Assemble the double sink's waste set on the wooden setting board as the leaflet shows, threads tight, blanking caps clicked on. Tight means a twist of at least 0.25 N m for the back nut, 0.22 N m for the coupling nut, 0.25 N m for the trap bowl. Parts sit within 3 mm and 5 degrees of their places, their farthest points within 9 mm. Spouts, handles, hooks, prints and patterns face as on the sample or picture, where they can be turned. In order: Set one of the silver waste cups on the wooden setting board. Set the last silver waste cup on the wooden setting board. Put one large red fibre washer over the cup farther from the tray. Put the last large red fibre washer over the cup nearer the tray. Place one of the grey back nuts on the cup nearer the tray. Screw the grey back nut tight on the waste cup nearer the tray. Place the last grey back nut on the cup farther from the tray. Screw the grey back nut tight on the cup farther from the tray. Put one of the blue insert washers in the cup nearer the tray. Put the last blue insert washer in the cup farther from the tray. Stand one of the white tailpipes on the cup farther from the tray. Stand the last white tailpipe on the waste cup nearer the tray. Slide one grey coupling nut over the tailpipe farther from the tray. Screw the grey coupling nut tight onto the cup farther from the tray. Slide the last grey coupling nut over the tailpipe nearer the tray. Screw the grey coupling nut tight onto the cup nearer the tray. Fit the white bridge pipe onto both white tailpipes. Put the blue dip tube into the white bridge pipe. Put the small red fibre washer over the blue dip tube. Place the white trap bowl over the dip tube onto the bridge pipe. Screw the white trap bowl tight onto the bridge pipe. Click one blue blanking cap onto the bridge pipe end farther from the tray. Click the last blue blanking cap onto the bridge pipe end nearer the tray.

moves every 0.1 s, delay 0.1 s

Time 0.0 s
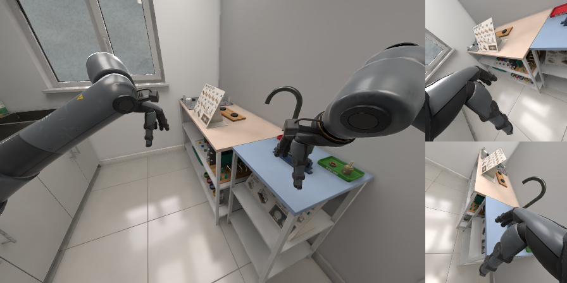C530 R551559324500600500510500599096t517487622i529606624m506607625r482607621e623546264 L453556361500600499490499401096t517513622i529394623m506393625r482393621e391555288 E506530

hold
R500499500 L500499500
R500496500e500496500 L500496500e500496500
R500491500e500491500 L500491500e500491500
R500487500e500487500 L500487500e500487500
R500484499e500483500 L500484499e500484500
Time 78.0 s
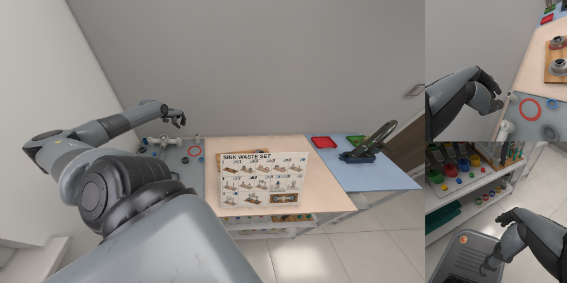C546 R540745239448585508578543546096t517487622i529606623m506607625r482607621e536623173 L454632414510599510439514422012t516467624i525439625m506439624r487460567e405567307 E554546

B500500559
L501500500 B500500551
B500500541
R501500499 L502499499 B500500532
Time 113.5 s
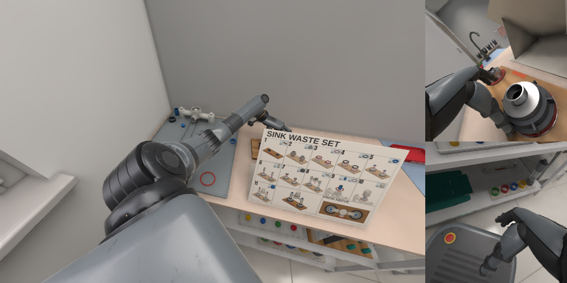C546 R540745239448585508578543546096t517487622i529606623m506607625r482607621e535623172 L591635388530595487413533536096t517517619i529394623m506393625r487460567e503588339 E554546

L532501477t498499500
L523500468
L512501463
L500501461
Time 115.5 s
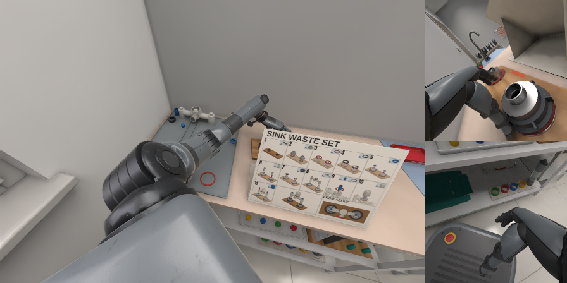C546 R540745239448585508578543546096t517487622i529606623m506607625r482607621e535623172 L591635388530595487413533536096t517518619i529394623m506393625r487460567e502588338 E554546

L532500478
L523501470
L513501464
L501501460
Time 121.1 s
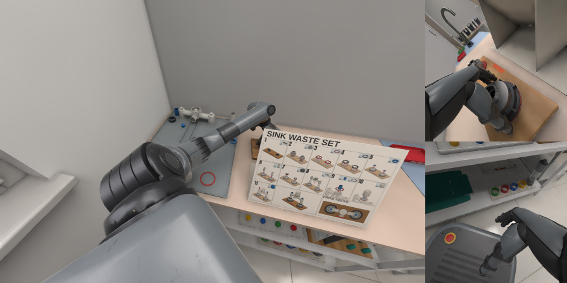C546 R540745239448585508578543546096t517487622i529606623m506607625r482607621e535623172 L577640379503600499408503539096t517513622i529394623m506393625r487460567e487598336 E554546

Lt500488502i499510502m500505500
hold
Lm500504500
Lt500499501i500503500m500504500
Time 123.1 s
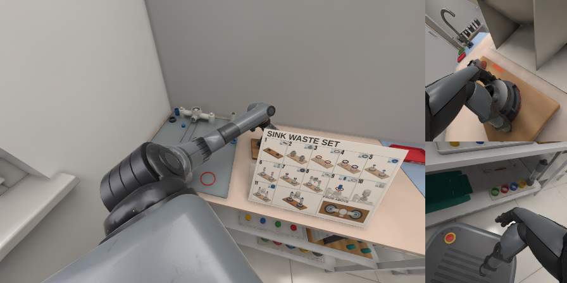C546 R540745240448585509578543546096t517487622i529606623m506607625r482607621e535623172 L577641380505600499409504542091t516510622i528401625m506404624r487460565e489598337 E554546

L499510500500516502500
L499511499500518502500
L498510498500515502500
L500500500500494500500
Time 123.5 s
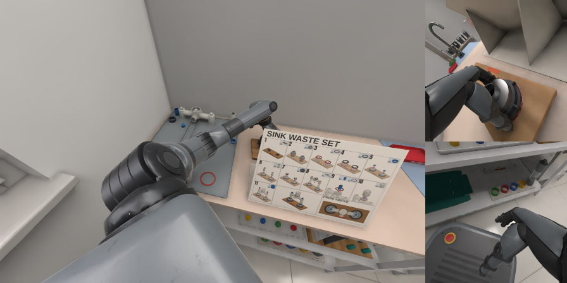C546 R540745239448585509578543546096t517487622i529606623m506607625r482607621e535623172 L578641380505600499420504560091t519510623i528400625m506404624r487460564e494593339 E554546

Lt496489502
hold
L501503500t501490502m500505500
hold
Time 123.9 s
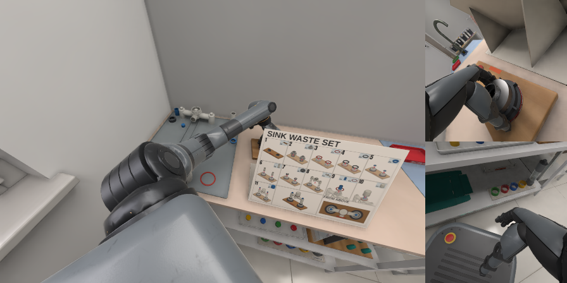C546 R540745239448585508578543546096t517487622i529606623m506607625r482607621e535623172 L577641380505600500415505552089t515509623i528401625m506405624r487460564e491596338 E554546

L501504500500502501500
L501506500500505501500
L501507499500507501500
L501508499500508501500
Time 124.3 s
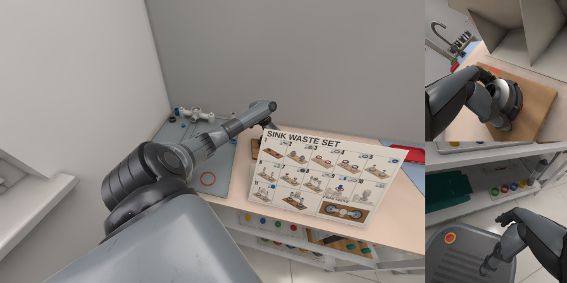C546 R540745239448585509578543546096t517487622i529606623m506607625r482607621e535623172 L578641381506600500418505557089t518509623i528401625m506406624r487460564e493594338 E554546

L501509499500509501500
L500509498500509502500t497489502m500503501
L499509497500508502500
L501501501500498500500
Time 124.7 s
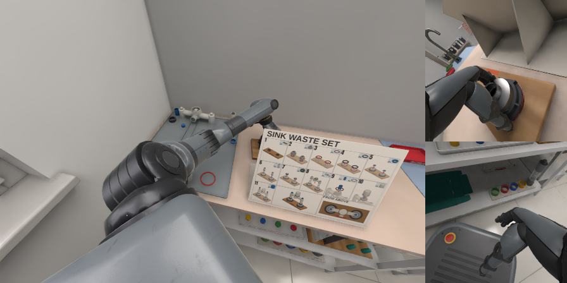C546 R540745239448585509578543546096t517487622i529606623m506607625r482607621e535623172 L578641381506600499424505565090t518510623i528401625m506407624r487460564e496592339 E554546

hold
hold
Lt497490502i500503500
Li500503500
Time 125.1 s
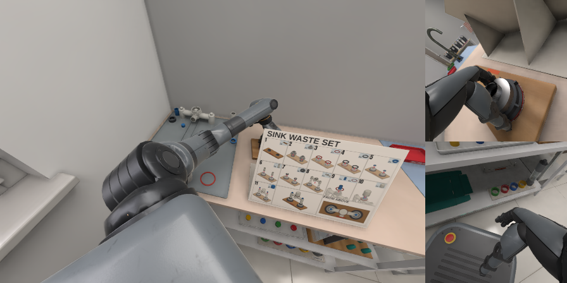C546 R540745239448585509578543546096t517487622i529606623m506607625r482607621e535623172 L578641381506600499421505561088t517509623i528401625m506406625r487460564e495593339 E554546

L501503500i500503500
L501506500500502500500t498490502i500502501
L502507500500503500500
L502508500500504500500
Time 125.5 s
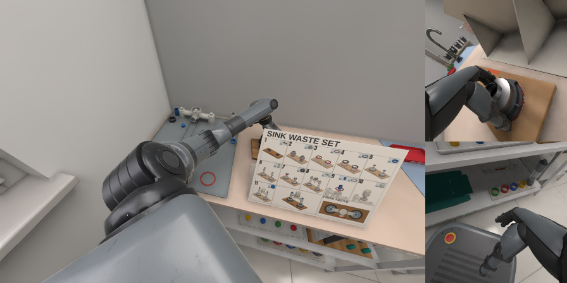C546 R540745239448585509578543546096t517487622i529606623m506607625r482607621e535623172 L578641381507600500422506563088t516509623i528401625m506407624r487460564e496592339 E554546

L502508499500504501500
L502508499500504501500
L501509499500504501500
hold
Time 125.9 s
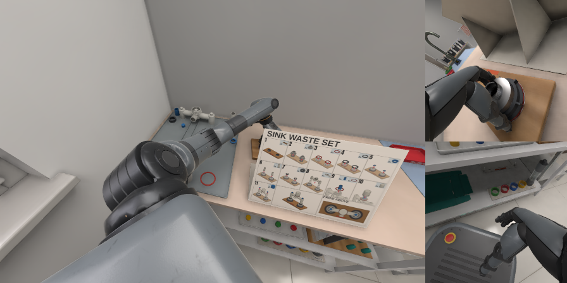C546 R540745239448585509578543546096t517487622i529606623m506607625r482607621e535623172 L579641381508600500425506566089t516509623i528401625m506407624r487460564e497591340 E554546

hold
Lt500490502i500503500
hold
hold
L501509498500503502500
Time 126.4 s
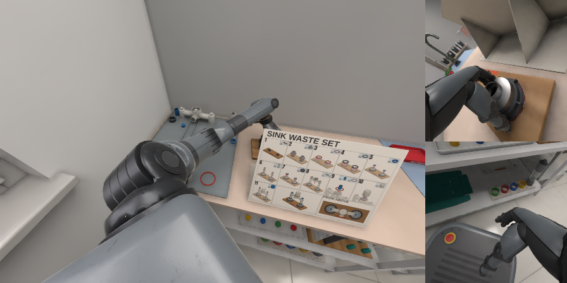C546 R540745239448585509578543546096t517487622i529606623m506607625r482607621e535623172 L579641381508600499426506567088t515509623i528401625m506408624r487460564e497591340 E554546

L501509498500505502500
L500509498500506502500
L500509498501506502500
L500510497501506502500
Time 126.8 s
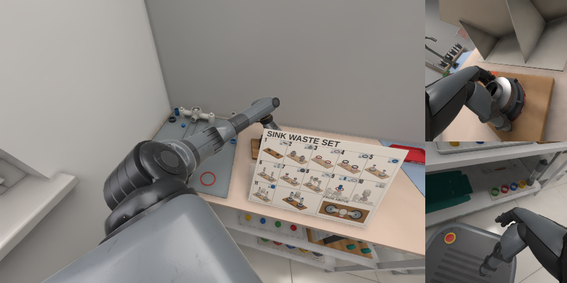C546 R540745239448585509578543546096t517487622i529606623m506607625r482607621e535623172 L579641382508600500430506571089t518510623i528401625m506408624r487460564e499589340 E554546

L501501501499498500500
hold
hold
Lt498489502i500504501
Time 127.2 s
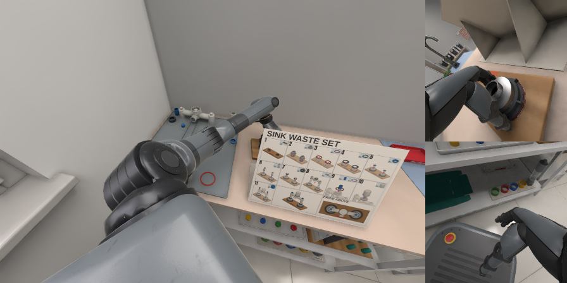C546 R540745239448585508578543546096t517487622i529606623m506607625r482607621e535623172 L579641382508600499428507569088t516508623i528401625m506407625r487460564e499589340 E554546

hold
Lt499494501i500502501
L501501500500500500500t501500500i500499500m500499500
L500500500t500501500i500499500
Lt500502500i500498500m500498500
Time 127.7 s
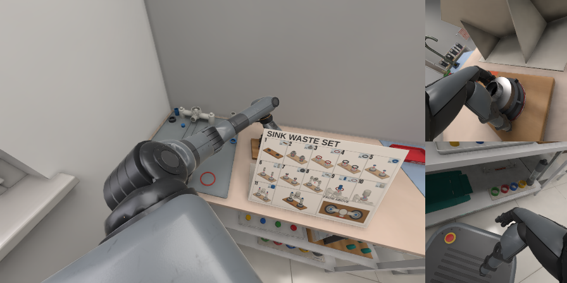C546 R540745239448585508578543546096t517487622i529606623m506607625r482607621e535623172 L579641381508600499428507569090t517510623i528401625m506407625r487460564e498589340 E554546

L500493500t500502500i500497500m500497500
L501480499t500502499i500497499m500496500
L494469499500497500500t500504499i500496499m500488500r500500501
L481465497500490500500t500502500m500489500r500500502
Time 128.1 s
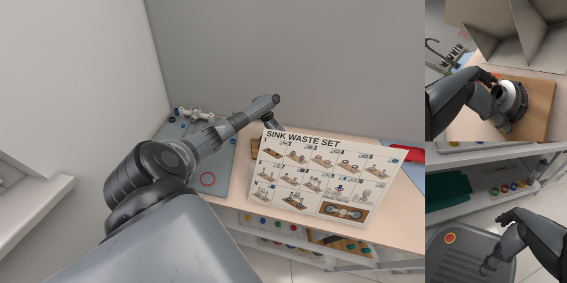C546 R540745239448585508578543546096t517487622i529606623m506607625r482607621e534623172 L578633381508600499427507568096t517513622i529399625m506401625r487460564e495589341 E554546

L464471496499484500500i501495498
L452483495499482500500t500499501r500500502
L447495495499482500500
L447501494498482500500
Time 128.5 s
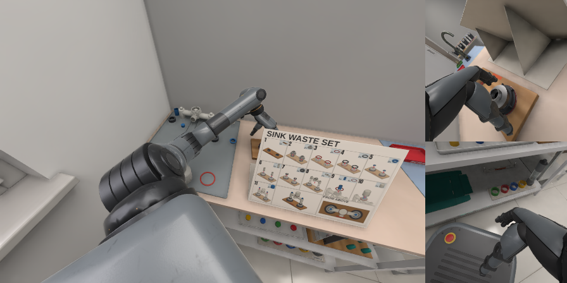C546 R540745239448585508578543546096t517487622i529606623m506607625r482607621e535623172 L560625379508600501412507548096t517514621i529398625m506393625r487460566e472598337 E554546

L447503494498482501500
L447503494499482501500
L445503494499482501500
L445504494498482501500
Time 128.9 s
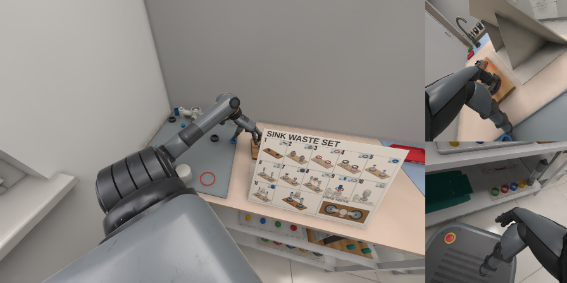C546 R540745239448585508578543546096t517487622i529606623m506607625r482607621e535623172 L536626377507600501403507522096t517513622i529398625m506393625r487460567e449603326 E554546

L447504494498483500500
L448504495499483501500
L447503495499482501500
L447503494499482501500e474504459
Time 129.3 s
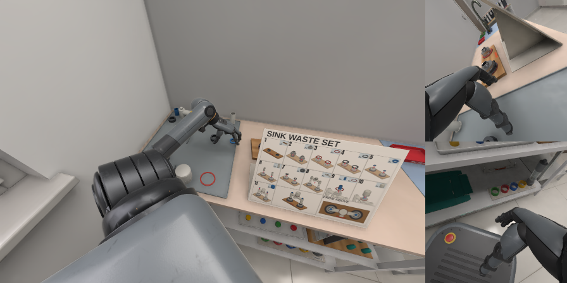C546 R540745239448585508578543546096t517487622i529606623m506607625r482607621e535623172 L513627374507600502400507495096t517513622i529398625m506393625r487460567e433605309 E554546

L447504494499483501500e479503458
L446504494499483501500
L447503495499482501500
L447503495498482502500
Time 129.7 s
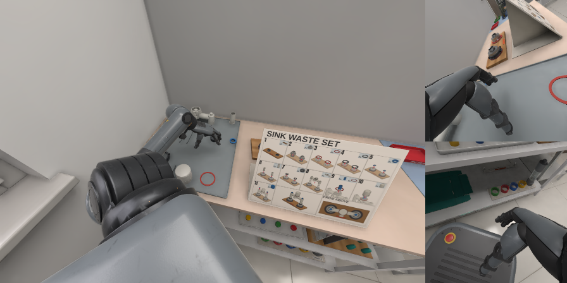C546 R540745239448585508578543546096t517487622i529606623m506607625r482607621e535623172 L490628372506600502405506468096t517513622i529398625m506393625r487460567e424606290 E554546

L446504494498482502500
L447504494499482501500
L447503494499482501500
L447503495499482502500
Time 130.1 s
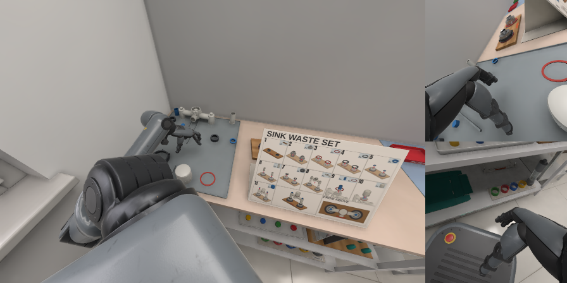C546 R540745239448585508578543546096t517487622i529606623m506607625r482607621e535623172 L466629369504600502417504444096t517513622i529398625m506393625r487460567e421604274 E554546

L446503495499483502500
L446503495499483501500
L449504495499483501500
L454506495499484502500
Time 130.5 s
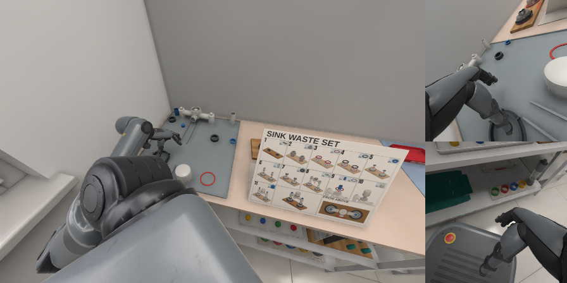C546 R540745239448585508578543546096t517487622i529606623m506607625r482607621e535623172 L443631367502600501434502425096t517513622i529398625m506393625r487460567e420601263 E554546

L466510496499488502500
L481515498499493501500
L491515500500496500500
L498510500
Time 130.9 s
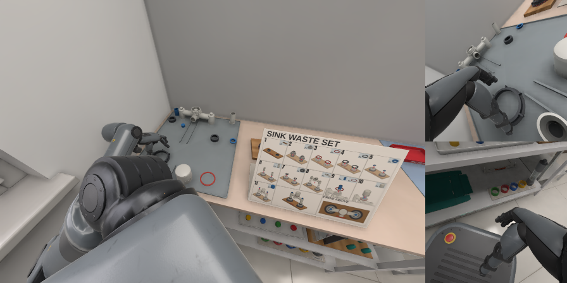C546 R540745239448585508578543546096t517487622i529606623m506607625r482607621e535623172 L433636365500600500445500417096t517513622i529398625m506393625r487460567e421602259 E554546

L500505500
hold
L501501500
hold
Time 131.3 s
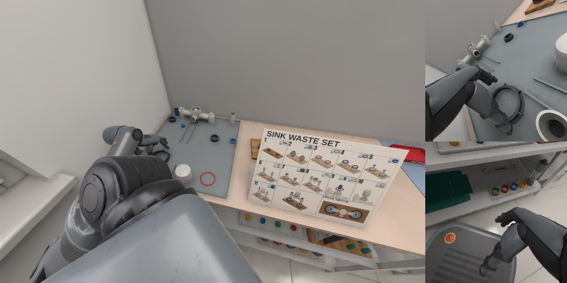C546 R540745239448585508578543546096t517487622i529606623m506607625r482607621e535623172 L433638365500600500445500417096t517513622i529398625m506393625r487460567e422602259 E554546

L500500500
hold
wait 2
L501507500
L501513500e507506499
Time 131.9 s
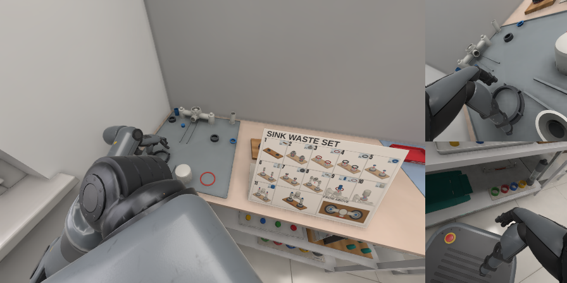C546 R540745239448585508578543546096t517487622i529606623m506607625r482607621e535623172 L433639365500600500445500417096t517513622i529398625m506393625r487460567e422602259 E554546

L501513500
L501510500
L501507500
L500504500
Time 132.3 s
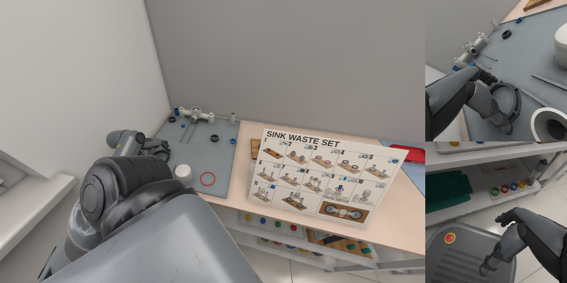C546 R540745239448585508578543546096t517487622i529606623m506607625r482607621e535623172 L433643365500600500445500417096t517513622i529398625m506393625r487460567e424604259 E554546

L500502500
hold
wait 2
Lt500492502i500503500m500505500
Li500503500
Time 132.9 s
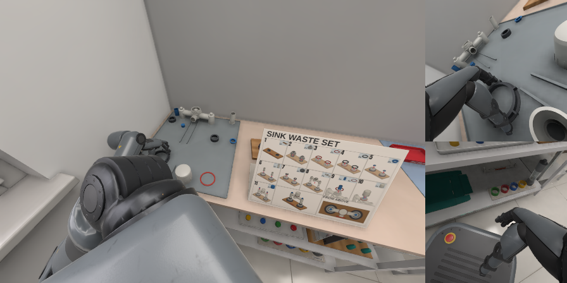C546 R540745239448585508578543546096t517487622i529606623m506607625r482607621e535623172 L433644365500600500445500417096t517513622i529398625m506394625r487460567e425604259 E554546

Li500503500m500505500
Lt500501500i500496499m500505500
Li501494498m500505500
Lm500505500
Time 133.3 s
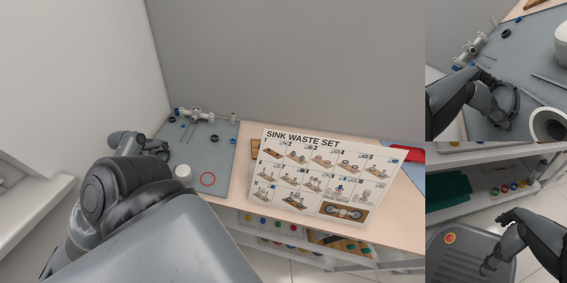C546 R540745239448585508578543546096t517487622i529606623m506607625r482607621e535623172 L433644365500600500445500417090t517508623i528402626m506400625r487460567e424604259 E554546

Lm500505500
Lm500505500
Lm500505500
Lt500490502i500499500m500503500
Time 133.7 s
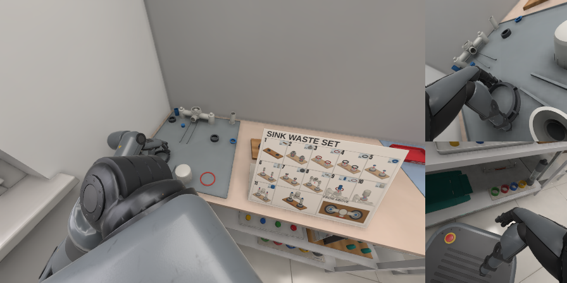C546 R540745239448585508578543546096t517487622i529606623m506607625r482607621e535623172 L433644365500600500445500417089t517509623i528402626m506406625r487460567e425604259 E554546

Lt501469503i499509502m500511499r500500498
Lt502451500i499519503m500520498r500500497
L500494499t502448496i498522502m500527496
L500483499i498522502m500528496r500500497
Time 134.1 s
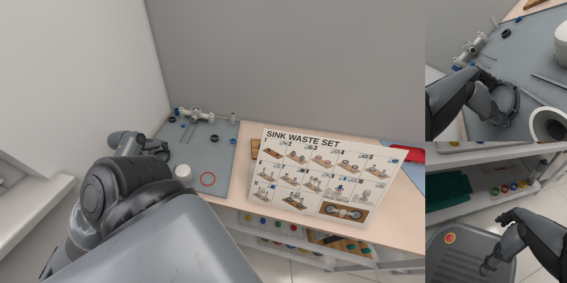C546 R540745239448585508578543546096t517487622i529606623m506607625r482607621e535623172 L433644365500600500445500417082t516503624i528404626m506405625r487460565e424604259 E554546

L500471500r500500497
L500461500t505451496
L500455500r500500497
L500453499
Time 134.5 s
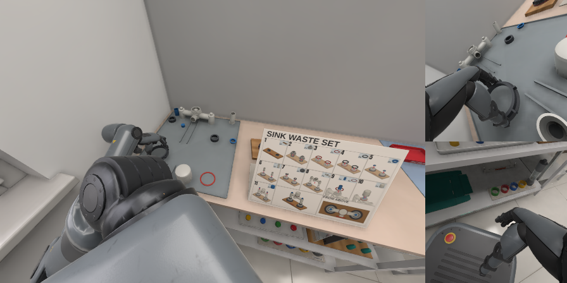C546 R540745239448585508578543546096t517487622i529606623m506607625r482607621e535623172 L433630365500600500445500417081t515502624i528404627m506405625r487460561e420600260 E554546

L500454499
L500457500r500499497
L500463500
L500470500
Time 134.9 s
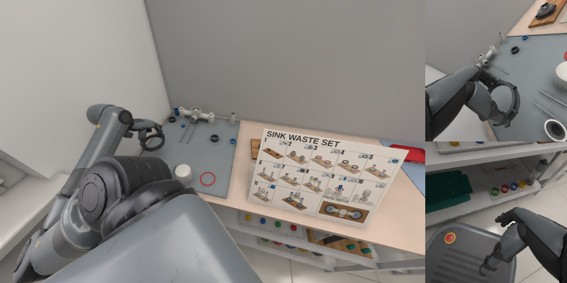C546 R540745239448585508578543546096t517487622i529606623m506607625r482607621e535623172 L433611365500600500445500417081t516502624i528404627m506405625r487459558e414595264 E554546

L500477500
L500485500t505451496r500499499
L500491500
hold
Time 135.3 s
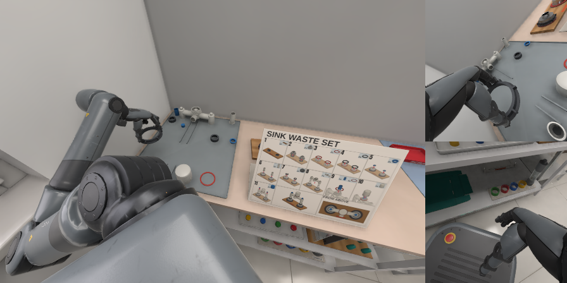C546 R540745239448585508578543546096t517487622i529606623m506607625r482607621e535623172 L433602365500600500445500417081t516502624i528404627m506405625r487458557e412592267 E554546

hold
hold
R500498500 L500499500
R500494500e500494500 L500494500e501496501
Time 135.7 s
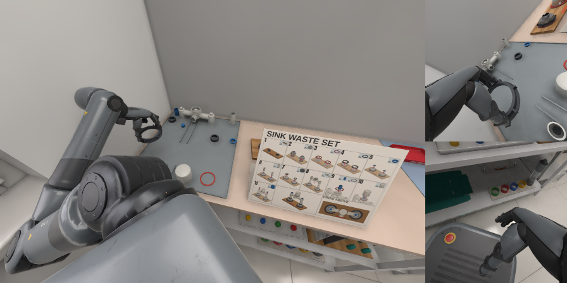C546 R540745239448585508578543546096t517487622i529606623m506607625r482607621e535623172 L433601365500600500445500417081t516502624i528404627m506405625r486458556e412592267 E554546

R500488500e501487501 L500487500e501489501
R500482500e500481500 L500481500e500482500
R500476500e497479497 L500476499e499478501
R500474500e496478496 L500475499e499478502
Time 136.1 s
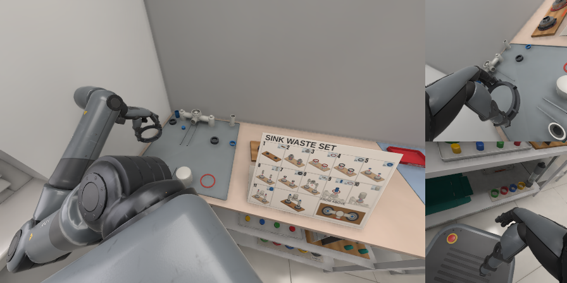C546 R540744239448585509578543546096t517487622i529606623m506607625r482607621e534623171 L433600365500600500445500417081t516503624i528404627m506405625r486458556e411592267 E554546

R499476499e497478497 L500476500e499478502
R500478500e499479500 L500478500e500479501
R500480500e501479501 L500480500e500479500
R500480500e501479501 L501480500e500479500
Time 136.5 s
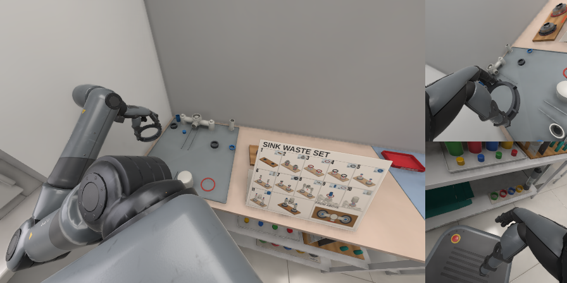C546 R540743239448585508578543546096t517487622i529606623m506607625r482607621e533623170 L433600365500600500445500417081t516503624i528404627m506405625r486458556e411592268 E554546

R500480500e501479501 L500479500e500479500
R500479500e500479500 L500478500e500479501
R500479500e500479500 L500479500e500479500
R500479500e501479500 L500480500e500479500
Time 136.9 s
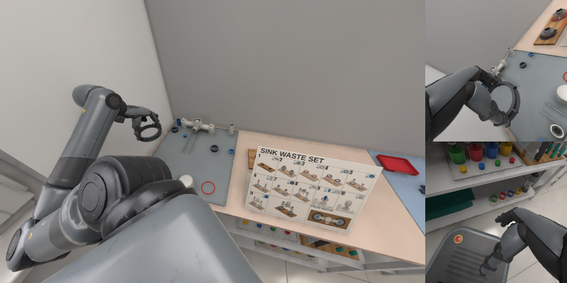C546 R540743239448585508578543546096t517487622i529606623m506607625r482607621e533623170 L433599365500600500445500417081t516503624i528404627m506405625r486458556e411592268 E554546

R500480500e501480501 L500480500e500479500
R501479500e500479500 L500479500e500479500
R500482500e502480502 L500481499e501480499
R500487500e506482506 L500487499e502482498
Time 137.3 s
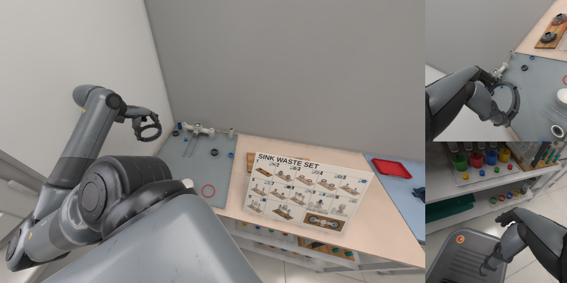C546 R540743239448585508578543546096t517487622i529606623m506607625r482607621e534623171 L433600365500600500445500417081t516503624i528404627m506405625r486458556e412592268 E554546

R500493500e505490505 L501494500e501490499
hold
L500499500
hold
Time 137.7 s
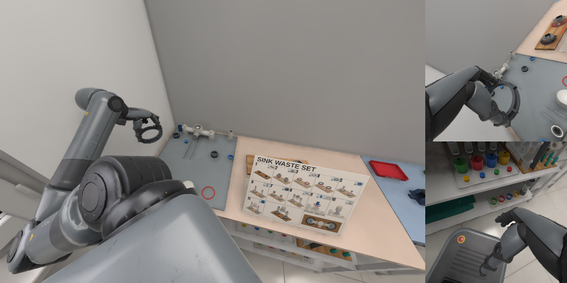C546 R540745239448585508578543546096t517487622i529606623m506607625r482607621e535623172 L433602365500600500445500417081t516503624i528404627m506405625r486458556e412593267 E554546

hold
hold
B500500497
B500500489
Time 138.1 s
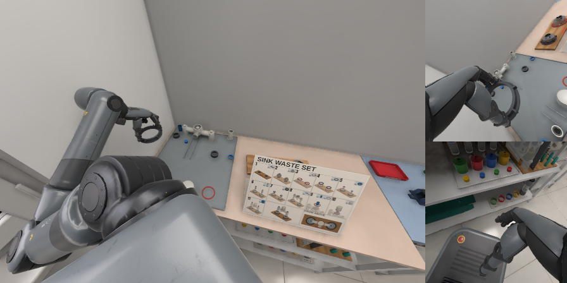C546 R540745239448585508578543546096t517487622i529606623m506607625r482607621e535623172 L433601365500600500445500417081t516503624i528404627m506405625r486458556e412593267 E554546

B500500478
L501500500 B500500466
Lt505452496m500528496r500499500 B500500457
B500500449
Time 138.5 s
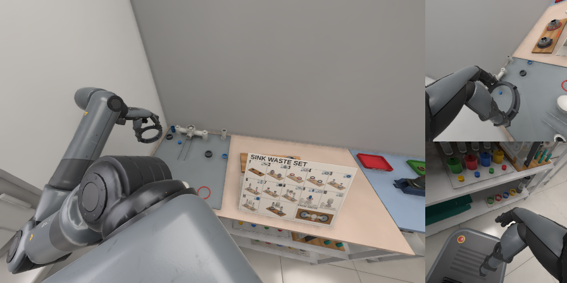C546 R540745239448585508578543546096t517487622i529606623m506607625r482607621e535623172 L433602365501600500445501417081t517503624i528404627m506405625r486457556e412593267 E554546

L501499501500500501500 B500500442
B500500436
L501500500 B500500430
B500500424
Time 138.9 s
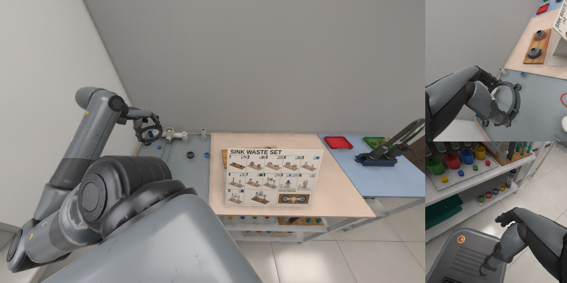C546 R540745239448585508578543546096t517487622i529606623m506607625r482607621e535623172 L434602365500600500445500417081t518503624i528404627m506405625r486457556e412593267 E554546

L501499500 B500500420
B500500419
R500500499 B500500418
B500500419
